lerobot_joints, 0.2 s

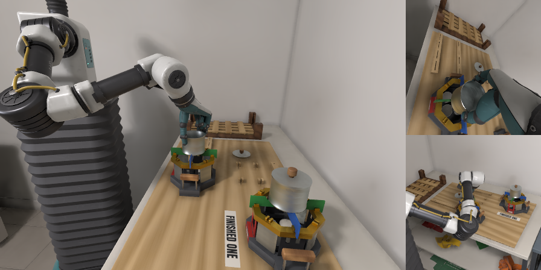R joints 10 57 110 76 -77 -25, 445 -374 161, 0 -1 -100, 72 69 -1, 68, tips 15 7 124, 24 90 126, 6 90 125, -10 42 56, -22 42 51. Torso joints 423. Base. Camera 353 -969 391, 19 92 -35, 98 -20 1
{"j1.pos": 10.0, "j2.pos": 56.9, "j3.pos": 110.0, "j4.pos": 76.3, "j5.pos": -76.6, "j6.pos": -25.2, "grip.pos": 71, "thumb_x.pos": 14.7, "thumb_y.pos": 6.6, "thumb_z.pos": 124.3, "index_x.pos": 23.8, "index_y.pos": 90.2, "index_z.pos": 125.5, "middle_x.pos": 6.2, "middle_y.pos": 89.9, "middle_z.pos": 125.2, "ring_x.pos": -10.4, "ring_y.pos": 42.4, "ring_z.pos": 55.8, "little_x.pos": -22.0, "little_y.pos": 41.8, "little_z.pos": 50.7, "t1.pos": 423.4, "forward.pos": 0.0, "left.pos": 0.0, "turn_left.pos": 0.0}

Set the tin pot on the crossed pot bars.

{"j1.pos": 10.0, "j2.pos": 56.8, "j3.pos": 110.0, "j4.pos": 76.2, "j5.pos": -76.6, "j6.pos": -25.3, "grip.pos": 76, "thumb_x.pos": 14.7, "thumb_y.pos": 3.6, "thumb_z.pos": 124.3, "index_x.pos": 23.7, "index_y.pos": 93.2, "index_z.pos": 125.5, "middle_x.pos": 6.2, "middle_y.pos": 92.9, "middle_z.pos": 125.2, "ring_x.pos": -10.2, "ring_y.pos": 42.3, "ring_z.pos": 56.0, "little_x.pos": -21.3, "little_y.pos": 41.0, "little_z.pos": 51.3, "t1.pos": 423.4, "forward.pos": 0.0, "left.pos": -0.1, "turn_left.pos": 0.0}
